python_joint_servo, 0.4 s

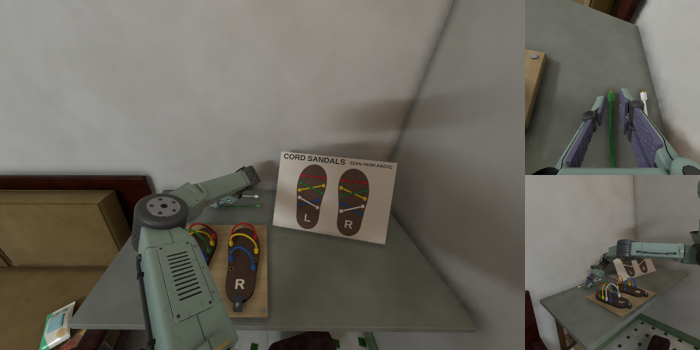R joints -45 98 110 76 121 81 -135, 892 254 42, 27 64 -72, 94 -1 34, 23. Torso joints 618. Base. Camera 245 6 609, 84 6 -54, 7 -100 0
arm.servo_j([-0.778, 1.716, 1.921, 1.326, 2.113, 1.421, -2.363])
arm.gripper.move(0.023)
torso.move(0.618)
base.move(0.000, 0.000, 0.000)

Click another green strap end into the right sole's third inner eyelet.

arm.servo_j([-0.777, 1.686, 1.939, 1.276, 2.133, 1.379, -2.343])
